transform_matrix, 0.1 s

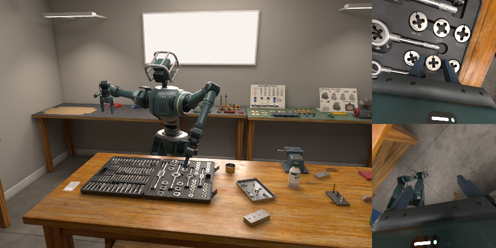R 301 -368 241, 0 1 -100, 0 -100 -1, 110. L 359 451 42, 16 -28 -95, -87 -49 0, 45. Base. Camera 1553 1372 756, -76 -58 -29, -61 80 -1
right matrix: 1.000 0.000 0.000 0.301 0.000 -1.000 0.007 -0.368 0.000 -0.007 -1.000 0.241; gripper: 0.110
left matrix: 0.458 -0.874 0.159 0.359 -0.829 -0.485 -0.278 0.451 0.320 -0.005 -0.947 0.042; gripper: 0.045
base: 0.000 0.000 0.000

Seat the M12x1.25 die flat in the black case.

left matrix: 0.458 -0.875 0.159 0.359 -0.829 -0.485 -0.278 0.451 0.320 -0.005 -0.947 0.041; gripper: 0.029
